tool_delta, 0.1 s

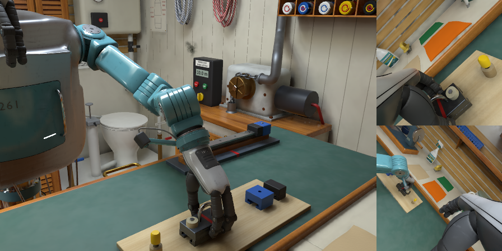R -307 66 550, 0 100 0, 75 0 -66, 96, tips 15 -12 123, 21 106 124, 4 106 125. L 37 360 510, 0 100 0, -63 0 78, 41, tips 15 -16 125, 24 -73 125, 6 -72 126. Camera 391, 0 32 95, 100 -1 0

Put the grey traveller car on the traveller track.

R500500500500500500500 L497511484500500500482t502473493i499512497m499512495
